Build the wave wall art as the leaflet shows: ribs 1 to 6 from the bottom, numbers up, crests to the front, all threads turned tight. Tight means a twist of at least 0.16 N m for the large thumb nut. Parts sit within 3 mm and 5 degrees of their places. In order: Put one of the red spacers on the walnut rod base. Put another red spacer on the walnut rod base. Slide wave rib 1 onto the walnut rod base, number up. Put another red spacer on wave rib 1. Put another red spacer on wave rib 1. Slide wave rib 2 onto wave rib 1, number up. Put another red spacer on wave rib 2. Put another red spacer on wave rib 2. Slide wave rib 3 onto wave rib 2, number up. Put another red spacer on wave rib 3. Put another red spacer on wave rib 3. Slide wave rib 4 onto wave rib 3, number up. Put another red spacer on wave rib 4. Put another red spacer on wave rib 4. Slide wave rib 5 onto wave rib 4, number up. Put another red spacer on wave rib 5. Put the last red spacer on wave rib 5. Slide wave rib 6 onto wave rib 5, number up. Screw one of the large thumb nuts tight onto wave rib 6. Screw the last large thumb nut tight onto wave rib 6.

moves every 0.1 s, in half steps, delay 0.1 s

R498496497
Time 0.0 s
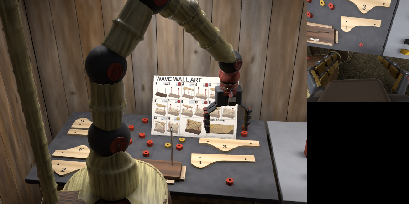C528 R558685544500600500600500501132e491547501

R489494501500504500500
R476492507502508499500
R453486518504516500500
R430482526504526500460
R419480532506532499460
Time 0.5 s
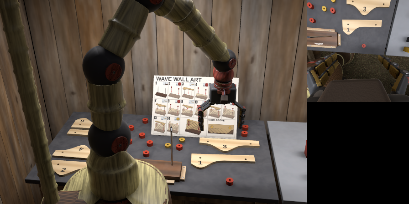C528 R551683547501600502600499492132e487546500

R420482534506536499460
R425486534507536501500
R432488534507536501460
R435490532507536501460
R435492532508536498460
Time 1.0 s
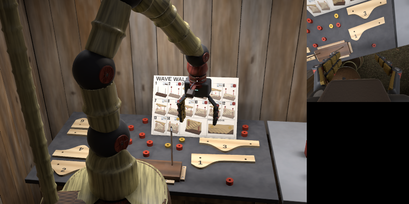C528 R529680558505600507590499456106e472542496

R437496531508536498460
R439498530508536498460
R441500529506538499461
R443502530505538497500
R445506529505536497500
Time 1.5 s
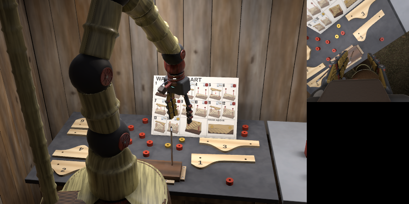C528 R513680567512599509569499427060e466541495

R445510529505536497500
R447510528506536494500
R447512528506536494500
R449516527504538495500
R450518526504538495500
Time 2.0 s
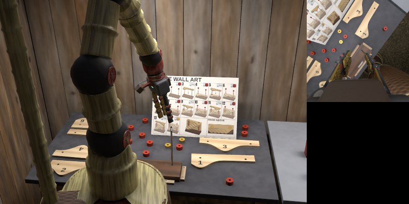C528 R499684575520598508540499408049e462543499

R452522525504538495500
R454524524502536496500
R454526524502536496500
R454528524503536494500
R454532519502538495500
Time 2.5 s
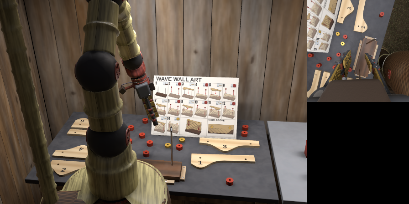C528 R486692583528596501506499400049e459548512

R455536518502538495500
R457538517502536495500
R457540517500536496500
R456544516500536496500
R456548516499536494500
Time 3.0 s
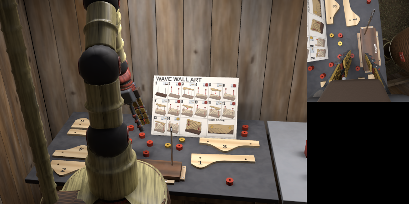C528 R475702588532594491475499403048e455555525

R458550515499538494500
R457554513499538494500
R456558511498536497500
R453564511498536497500
R455566510498534497500
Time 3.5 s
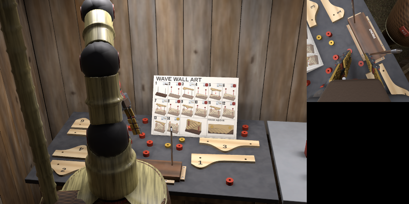C528 R462717592532592477443499418048e448568543

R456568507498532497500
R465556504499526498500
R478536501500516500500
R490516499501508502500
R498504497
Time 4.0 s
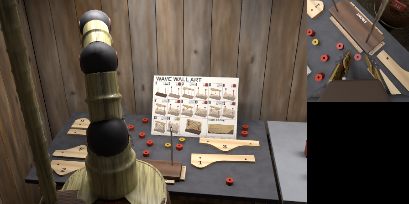C528 R452732594528590468425500434049e443583557

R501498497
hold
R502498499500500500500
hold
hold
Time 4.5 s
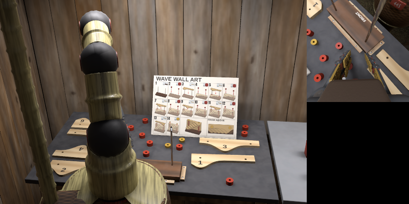C528 R452733594528590468425500434048e443584557

hold
R502494499500494500500
R502494499500488500500
R501492502500480500500
R502490503501472502500
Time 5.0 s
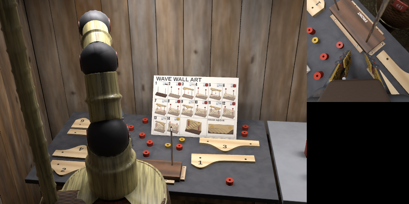C528 R452732594530590469429500430048e442583557

R501490506504466502500
R503490505504464502500
R503490505502464503500
R503492505502464503500
R503492505502464503500
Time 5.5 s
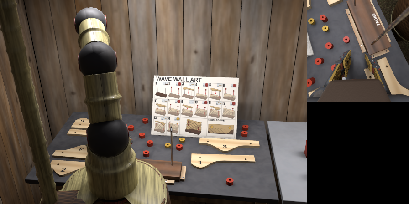C528 R452730597536592482455500411049e440580553

R502492503502464503500
R501492506501464506500
R500492504502464508500
R503492505502464508500
R502492503500464509500
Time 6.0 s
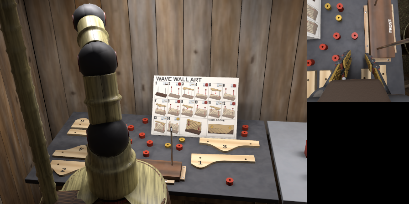C528 R452729598535594496488500401048e440576548

R500492504500464509500
R501492506499464507500
R502494503498464508500
R503494505499464510500
R502494503499466510500
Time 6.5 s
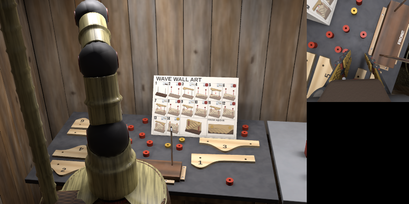C528 R452728600526596507525500403049e444571543

R502494503498466508500
R502494503496464509500
R500494504496464509490
R502494503495464507500
R502494503495464507500
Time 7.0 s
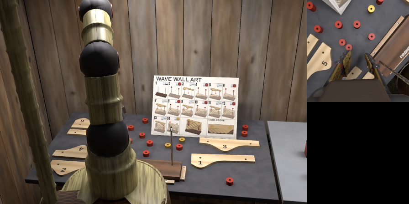C528 R452727602516598510553500415049e447568543

R502494503495464507500
R502496503496464505500
R502496503496464505500
R501496502494464506500
R502496503496464505500
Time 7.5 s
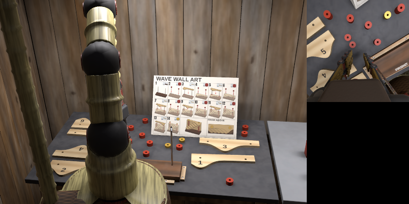C528 R452726603507599509581500441039e451566546

R503494505495464503500
R503496501495464503500
R502496503497464502500
R502496503498464501500
R503496505498464501500
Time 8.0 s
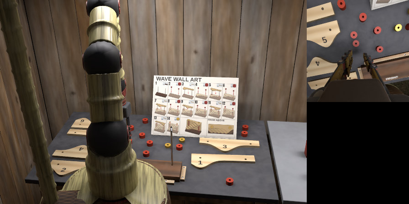C528 R452726605502600507596500471039e453566548

R502496503498464501500
R502496503498464501500
R502496503500464500500
R505498504503464501500
R505498504503464501500
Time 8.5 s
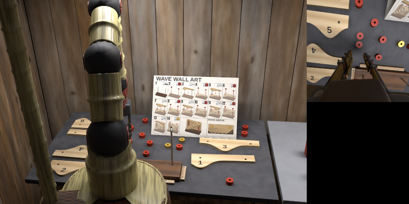C528 R452726606500600507600500502039e454566549

R504498502503464501500
R502498503503464501500
R502498503504464502500
R503498505505464502500
R503498505505464502500e508504509
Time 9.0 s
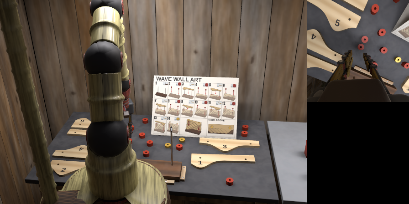C528 R453726608496600509594500535039e455566549

R502498503505464504500
R504498502505464504500
R504500502507464505500
R502498503507464505500
R501500502506464506500
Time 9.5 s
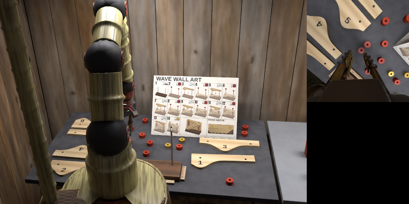C528 R453727609489599512574500567039e459568549

R502498503506464506500
R503500505507464508500
R502500503505464509500
R504500502505464509500
R504500502505464509500
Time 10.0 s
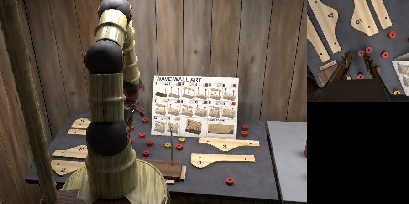C528 R454727611480597511551500586039e462570548

R502500503505464509500
R501500502503464510500
R501500502502464508500
R504500502502464508500
R502500503502464508500
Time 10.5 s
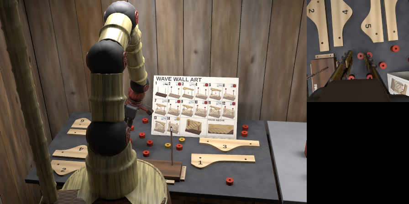C528 R454728612469595506519500598038e466575550

R503502501502466508500
R502500499500480504500
hold
hold
hold
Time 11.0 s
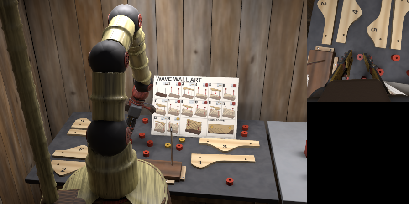C528 R454729612465594499500500600039e468579553

hold
R502496499
R502494499
hold
R501496497500498500500
hold
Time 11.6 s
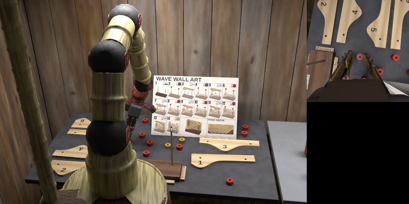C528 R454729612465594500500500600039e468578552

R499498498
R499498498501492502500
R500500500500478504500
R504502502499468507500
R505504504499464507500
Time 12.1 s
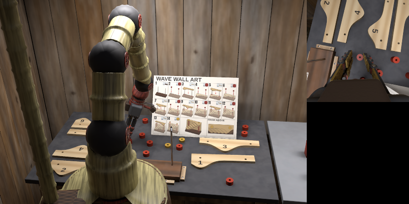C528 R454729612464593497491500600039e469580554

R503504501498464505500
R501502502500464504500
R501502502500464504500
R503504501499464503500
R504504502498466501500
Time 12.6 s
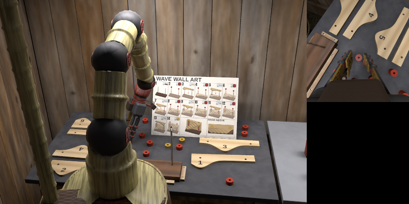C528 R455731614463591482456500590039e470587561

R503502505498468501500
R502502503500474500500
R502502499500482500500
hold
R501498497501498502500
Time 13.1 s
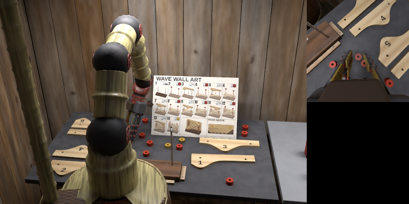C528 R456732615468591472436500576039e468591565

Re500502512
R502498499500500500500
hold
R499496498
hold
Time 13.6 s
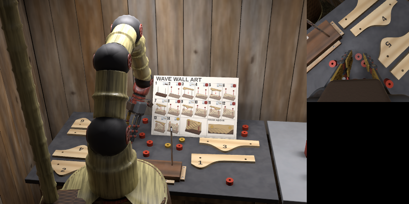C528 R456732615467590472435500576039e468591565

hold
R500496496
hold
hold
hold
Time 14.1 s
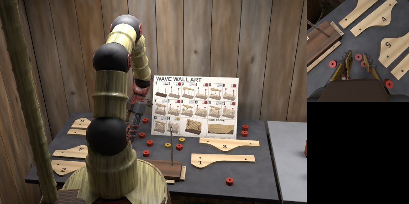C528 R456732615467590472435500576039e468590565

R500514500502500499500
R498532501
R497538499
R500534500500500500477
R501524497
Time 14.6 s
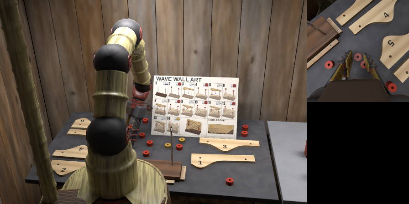C528 R455740615468591472435500576039e468596568

R501514497
R501504497
hold
hold
hold
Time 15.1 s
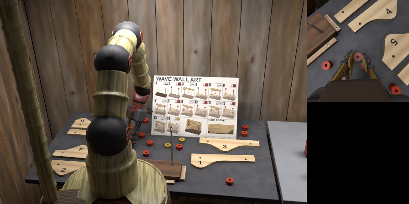C528 R455742615468591473435500576027e468597569

hold
hold
hold
R502498499
hold
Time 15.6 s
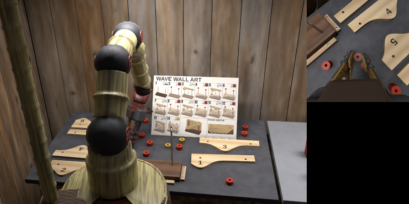C528 R455742615468591473435500576027e468597569

hold
R501486497502502499500
R502468495502504499500
R503440489500512500500
R504418482500518500500
